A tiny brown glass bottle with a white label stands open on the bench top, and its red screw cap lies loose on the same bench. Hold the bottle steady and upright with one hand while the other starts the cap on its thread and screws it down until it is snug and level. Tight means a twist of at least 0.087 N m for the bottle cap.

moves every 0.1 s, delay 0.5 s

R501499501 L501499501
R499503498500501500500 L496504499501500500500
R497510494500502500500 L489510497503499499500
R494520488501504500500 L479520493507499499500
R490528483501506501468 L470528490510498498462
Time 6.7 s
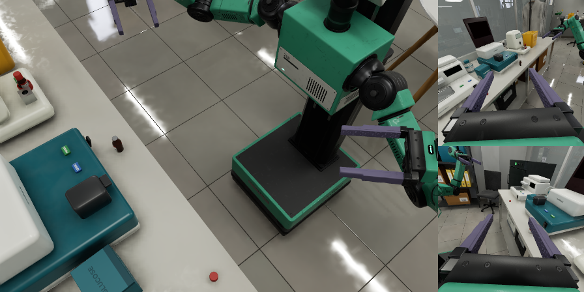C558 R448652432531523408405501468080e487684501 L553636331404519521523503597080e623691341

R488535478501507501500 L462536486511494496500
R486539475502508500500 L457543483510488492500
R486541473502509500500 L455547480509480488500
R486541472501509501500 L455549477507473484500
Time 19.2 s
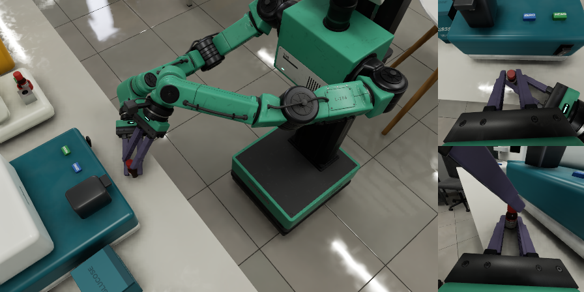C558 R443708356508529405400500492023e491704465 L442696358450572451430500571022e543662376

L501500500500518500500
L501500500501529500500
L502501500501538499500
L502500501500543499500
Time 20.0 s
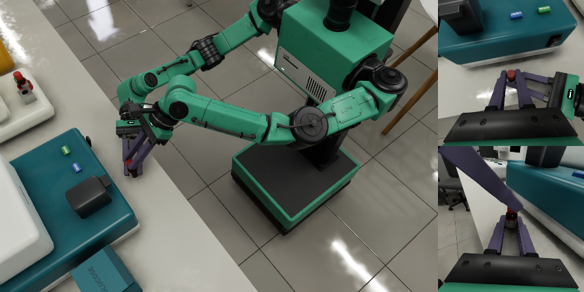C558 R443708357508530405400500492023e491704465 L442696359438572469455500589019e548667365

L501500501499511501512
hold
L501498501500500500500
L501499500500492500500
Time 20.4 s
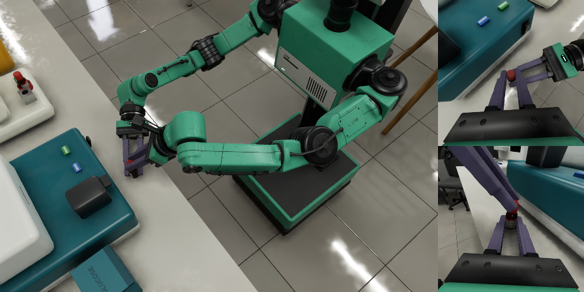C558 R443708356508530405400500492023e491704465 L442696359431572507509500600019e553673358

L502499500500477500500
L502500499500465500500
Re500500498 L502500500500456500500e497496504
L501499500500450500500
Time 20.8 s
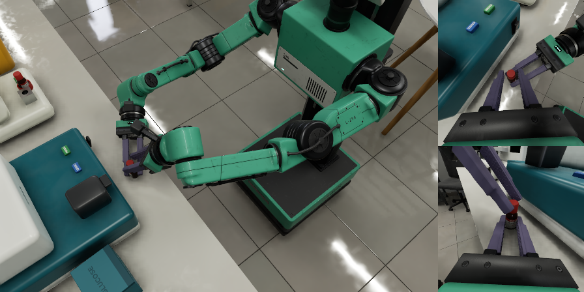C558 R443708356508529405400500492023e491704465 L442697359434572521531500595031e550671361

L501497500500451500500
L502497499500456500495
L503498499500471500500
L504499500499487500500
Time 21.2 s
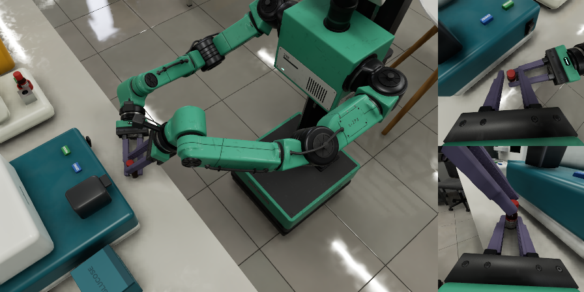C558 R443708356508529405400500492023e491704465 L442697358431572495494500600031e553673357

L504500499500497500495
hold
L502500500500500500495
hold
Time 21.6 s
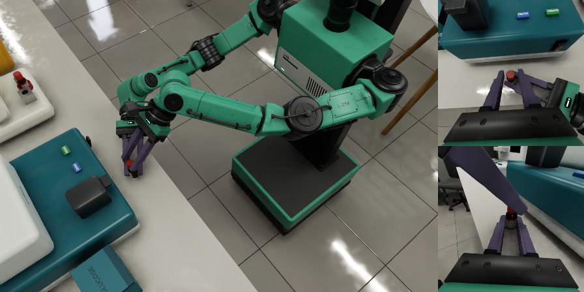C558 R443708356508529405400500492023e491704465 L441697358445572458439500579031e545665371

L501499501500500500495
L502499500500501500500
L501500500500510500495
L502500500500522500500
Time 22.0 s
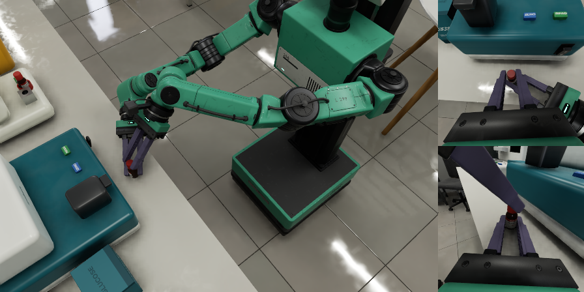C558 R443708356508529405400500492023e491704465 L442697358450572452430500572019e543663376

L502500500501533500500
L502500501501541499500
L501500501500545499500
L501500502500545500500
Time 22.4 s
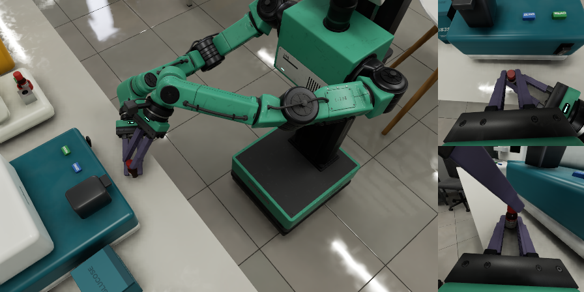C558 R443708357508529405400500492023e491704465 L442697358450572451430500572019e543663376

L501500501500538501500
L501500501499530501514
L501500501499518500512
hold
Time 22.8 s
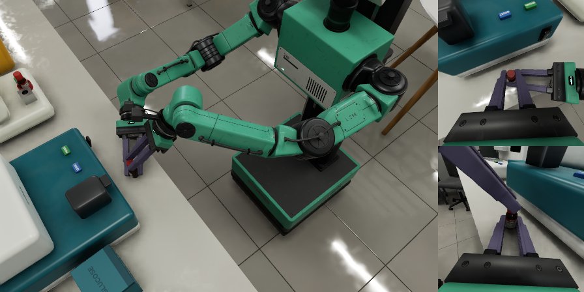C558 R443708356508530405400500492023e491704465 L442697359433572484477500597019e551670360

hold
hold
L501499500500487500500
L502499500500471500500
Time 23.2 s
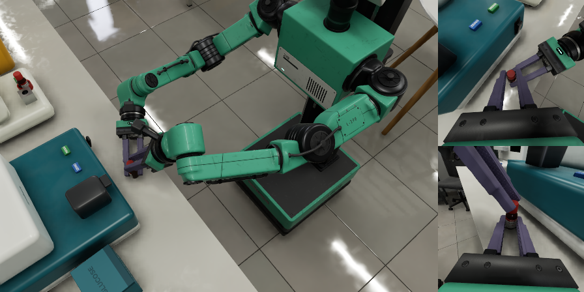C558 R443708356508530405400500492023e491704465 L442697359433572520528500596032e551672359

L502500500500460500500e505505494
L502500500500453500500
L501499500500450500500
L501497500500453500500
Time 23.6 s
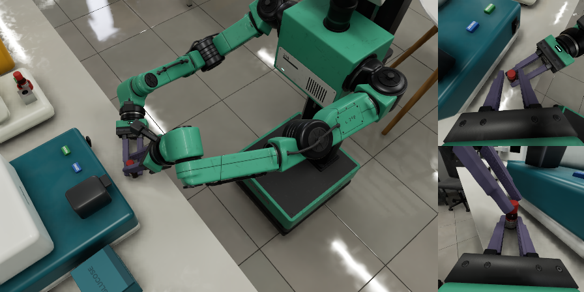C558 R443708356508529405400500492023e491704465 L442697359434572520528500596031e550671361

L502497500499461500495
L503498500499477500500
hold
L504499498500499500495
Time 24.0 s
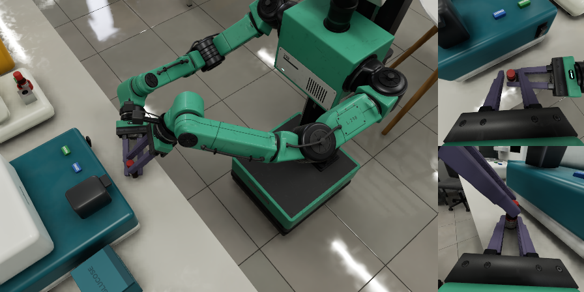C558 R443708356508529405400500492023e491704465 L442697359434572478469500595031e552672359

L503500499500500500500
L502500500500500500495
hold
L502499500500500500495
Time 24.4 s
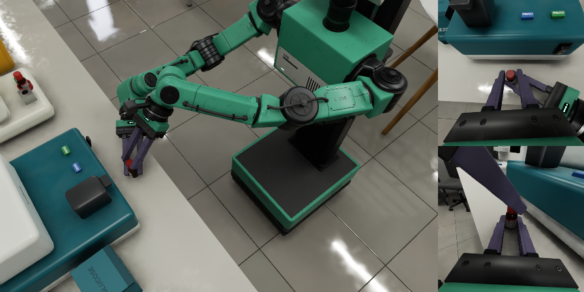C558 R443708357508529405400500492023e491704465 L442697359450572451430500572026e543663376

L502499500
L502499500500500500495
hold
hold
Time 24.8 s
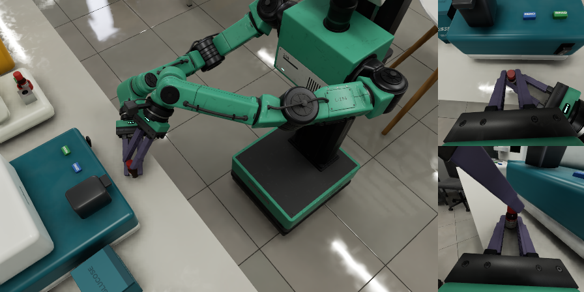C558 R443708356508529405400500492023e491704465 L442697358450572451430500572019e543663376

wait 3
L503499500
hold
hold
L502499500501512500500
L501499500501526500500
L502500499500536500500
L502500501500542500500
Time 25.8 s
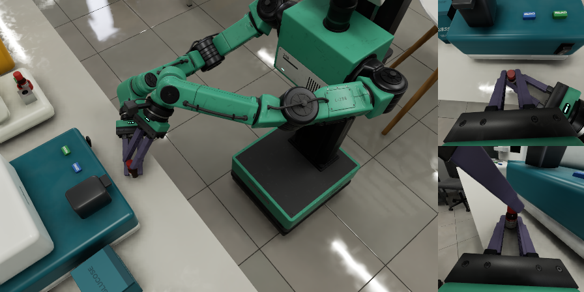C558 R443708356508529405400500492023e491704465 L442697358450572451430501572019e543663376

L502500502500544500500
L501500502500543500500
L501500501499537500500
L501499501499529500515
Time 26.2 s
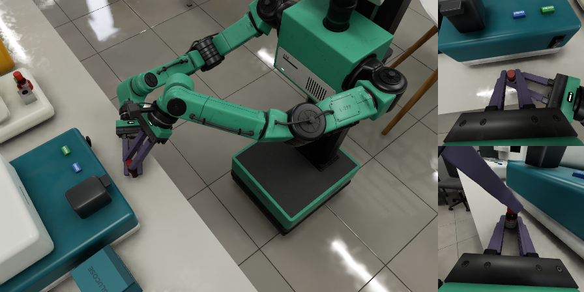C558 R443708356508530405400500492023e491704465 L442697358440572465450500587019e547666367

L501499501499516500513
hold
hold
L502500500500497501500
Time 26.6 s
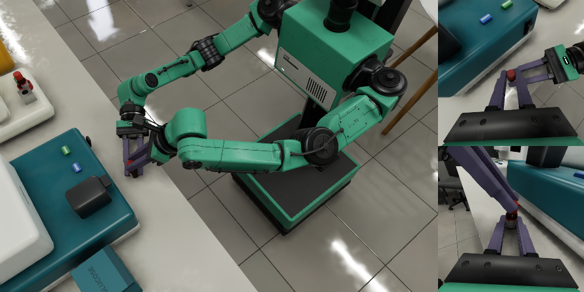C558 R443708356508530405400500492023e491704465 L442697359431572508511499599019e553673357

L501500499500484500500
L502499499500469500500
L502499501500458500500e502502498
L502500501500452500500
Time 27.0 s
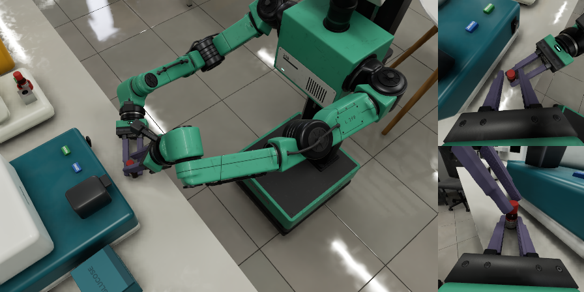C558 R443708356508529405400500492023e491704465 L442697359434572521531500595032e550671361

L501499500500450500500
L501497499500453501500
L502497499500464501495
L503498500499481500500
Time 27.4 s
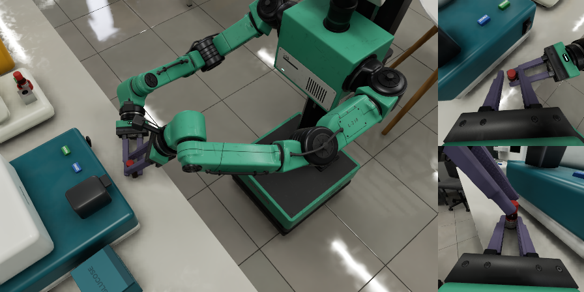C558 R443708356508529405400500492023e491704465 L442697358431572500501501600032e553673357

hold
L503499499500499500495
hold
L502500500500500500495
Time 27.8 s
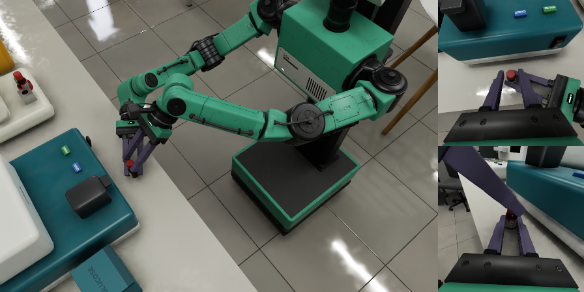C558 R443708356508529405400500492023e491704465 L442697359445572457438500578032e546667368

hold
L502500500500500500495
hold
L502500500501500500495
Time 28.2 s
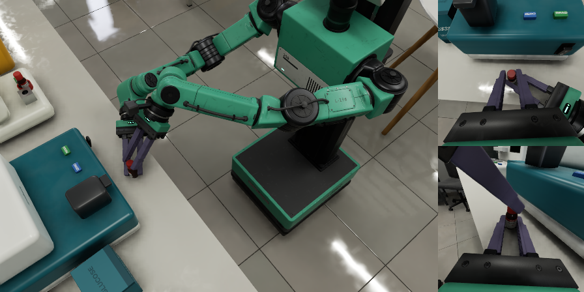C558 R443708356508529405400500492023e491704465 L442697358450572451430500571023e543663376

L501500500501506500500
L501500500500517499500
L502500500500529500500
L502501500501538500500
L502500500500543499500
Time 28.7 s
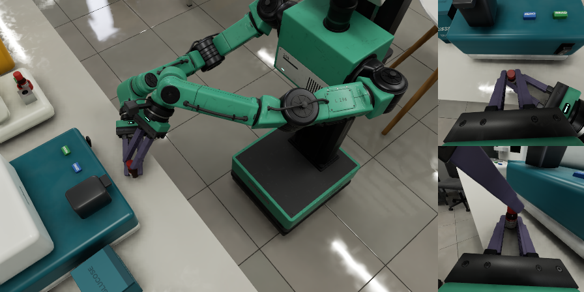C558 R443708356508529405400500492023e491704465 L442697358450571451430500571019e543663376

L501500501499545499500
L501500501500542500500
L501500501500535501500
L501500501499524501500
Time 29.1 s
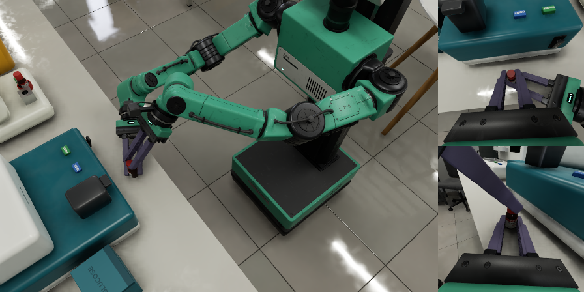C558 R443708357508529405400500492023e491704465 L442697359440572464449500586018e548668365

L501500501499512500500
L501500501499503500500
hold
hold
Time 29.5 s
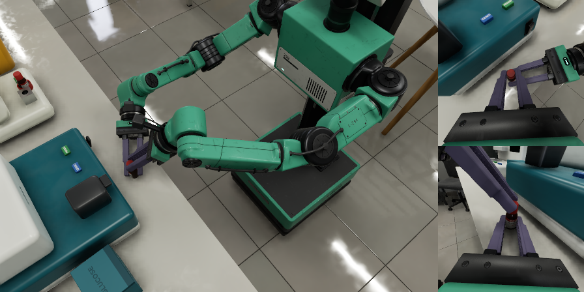C558 R443708356507530405400500493023e491704465 L442697359431572507509499600019e553673358

L502500500500500500514
L501500500500500500512
hold
hold
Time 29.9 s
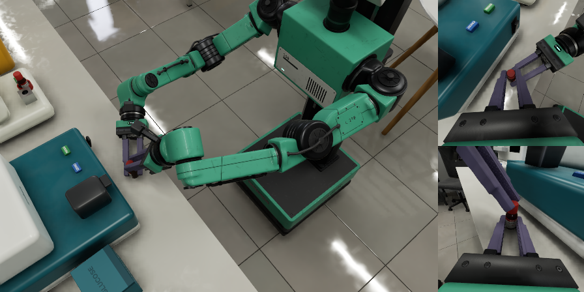C558 R443708356507529405400500492023e491704465 L442697359434572521531500595019e550671361

L502498501500493500500
L502498500500477500500
L502500500500464500500e508507490
L502500500500456500500
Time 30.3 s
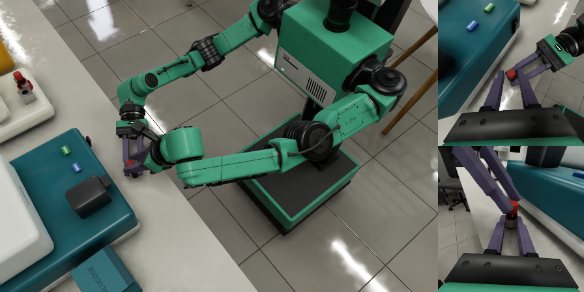C558 R443708356508529405400500492023e491704465 L442697359434572521531500595031e550671361

Re500499498 L502499500500452500500e485487520
L501498500500453500500
L501499500500458500495
L503498500500473500500
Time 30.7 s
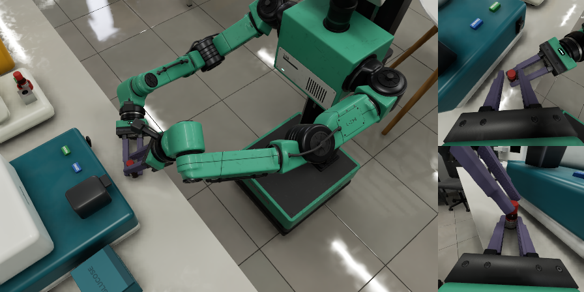C558 R443708356508529405400500492023e491704465 L442697359433572516522500597031e552673358

L504498500499489500500
L503499498500498500495
L502500499500500500500
L502500500500500500495
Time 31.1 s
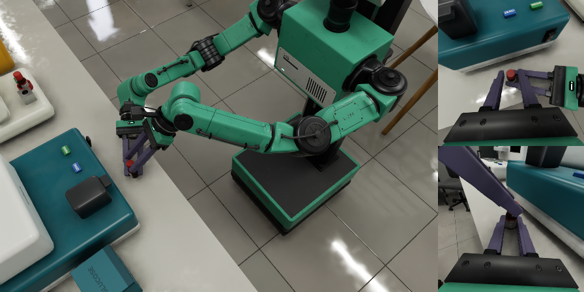C558 R443708356508529405400500492023e491704465 L442697359439572467452500588031e548669364

hold
L502500500500500500495
L502500500500501500500
L502500500500511500495
